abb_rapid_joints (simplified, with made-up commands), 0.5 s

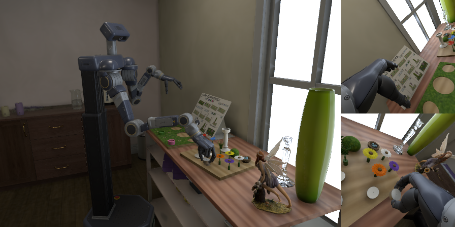R joints 24 35 -12 66 0 -63 11, 619 -375 77, 0 0 -100, 92 -39 1, 30, tips 15 23 124, 24 68 126, 7 68 126, -10 41 58, -22 40 53. L joints 91 44 -55 135 59 -85 8, 401 300 334, 34 -4 -94, -93 11 -34, 96, tips 15 12 123, 21 -106 124, 4 -106 125, -13 -107 122, -28 -104 102. Torso joints 651. Base. Camera 543 -1574 638, -9 96 -25, 100 9 -2
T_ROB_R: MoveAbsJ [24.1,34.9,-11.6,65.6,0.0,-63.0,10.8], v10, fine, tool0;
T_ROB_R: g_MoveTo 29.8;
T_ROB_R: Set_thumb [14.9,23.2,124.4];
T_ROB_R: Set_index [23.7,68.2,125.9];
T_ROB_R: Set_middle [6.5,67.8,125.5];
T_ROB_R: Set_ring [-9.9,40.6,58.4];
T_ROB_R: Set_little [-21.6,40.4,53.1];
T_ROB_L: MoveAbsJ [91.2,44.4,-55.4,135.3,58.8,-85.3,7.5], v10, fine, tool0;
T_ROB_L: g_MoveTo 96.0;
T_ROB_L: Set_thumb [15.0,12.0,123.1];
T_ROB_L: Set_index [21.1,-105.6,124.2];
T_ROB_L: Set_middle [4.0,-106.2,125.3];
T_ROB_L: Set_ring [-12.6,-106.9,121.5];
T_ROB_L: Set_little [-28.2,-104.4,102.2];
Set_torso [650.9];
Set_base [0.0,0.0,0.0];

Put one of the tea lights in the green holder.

T_ROB_R: MoveAbsJ [24.8,14.3,-13.6,94.3,1.0,-71.2,3.8], v300, fine, tool0;
T_ROB_R: g_MoveTo 15.0;
T_ROB_R: Set_thumb [15.9,34.9,122.2];
T_ROB_R: Set_index [22.7,61.8,124.5];
T_ROB_R: Set_middle [6.4,62.4,123.9];
T_ROB_R: Set_ring [-9.9,41.6,56.4];
T_ROB_R: Set_little [-21.6,41.4,51.1];
T_ROB_L: MoveAbsJ [91.1,44.4,-55.5,135.2,58.7,-85.3,7.5], v10, fine, tool0;
